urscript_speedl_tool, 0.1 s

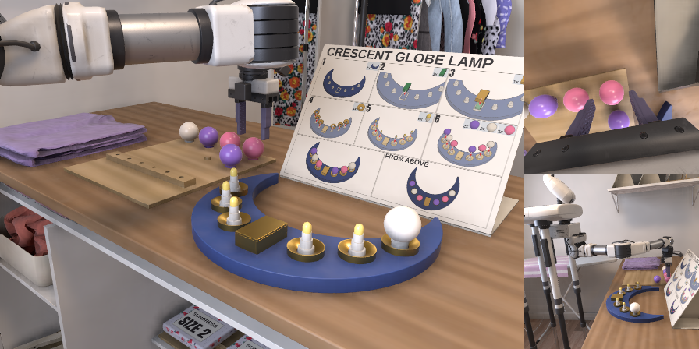R -18 263 1017, 0 100 0, 77 0 -64, 60. Base. Camera 337, 0 34 94, 100 -1 0

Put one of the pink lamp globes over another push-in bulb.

speedl(in_tool([0.000, 0.001, 0.092, 0.00, 0.00, 0.00]), a=5)
rq_move(115)
set_base([0.000, 0.000, 0.00])
